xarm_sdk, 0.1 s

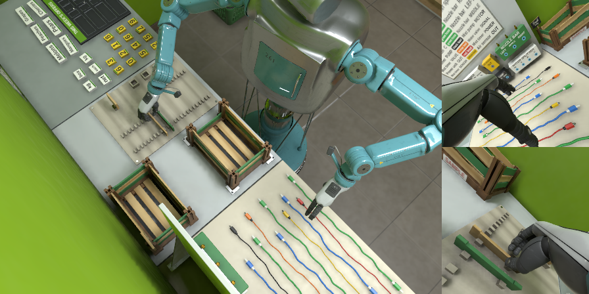R 483 -351 43, 0 0 -100, 99 -17 0, 14, tips 15 32 124, 24 61 125, 7 62 125. L 407 389 219, 0 0 -100, -100 0 0, 96, tips 15 12 123, 21 -106 124, 4 -106 125. Base. Camera 868 335 1476, -30 -24 -92, -64 77 0
right.set_servo_cartesian([483.0, -350.5, 42.8, -179.9, 0.2, 80.4])
right.set_gripper_position(127)
right.move_thumb(15.1, 32.3, 124.3)
right.move_index(23.8, 61.3, 125.3)
right.move_middle(6.8, 61.8, 125.0)
left.set_servo_cartesian([407.2, 389.0, 219.4, 180.0, 0.0, -90.0])
left.set_gripper_position(850)
left.move_thumb(15.2, 12.0, 123.1)
left.move_index(21.2, -105.7, 124.2)
left.move_middle(4.1, -106.2, 125.3)
base.move(0.0, 0.0, 0.0)

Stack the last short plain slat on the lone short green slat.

right.set_servo_cartesian([482.8, -349.5, 29.8, -179.8, 0.3, 80.5])
right.set_gripper_position(125)
right.move_thumb(14.9, 32.1, 124.3)
right.move_index(23.9, 60.5, 125.4)
right.move_middle(6.8, 61.9, 125.0)
left.set_servo_cartesian([407.2, 389.0, 219.4, 179.9, 0.0, -90.0])
